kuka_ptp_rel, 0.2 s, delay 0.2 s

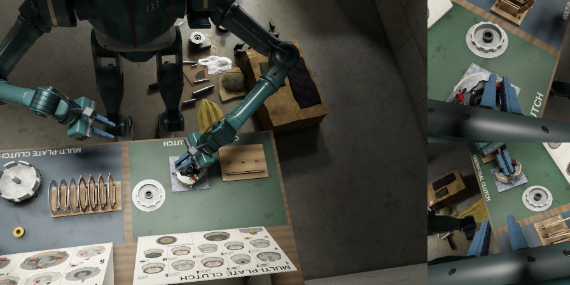R joints 52 45 -40 118 -89 81 -22, 419 -94 1025, 10 66 -75, 99 -14 1, 29. L joints 83 50 -101 98 -71 39 -38, 504 114 895, 19 -63 -75, -96 -29 1, 10. Torso joints 388. Base. Camera 870 35 2036, -35 17 -92, 13 98 13

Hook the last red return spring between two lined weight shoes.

L: GRIP(0.0)
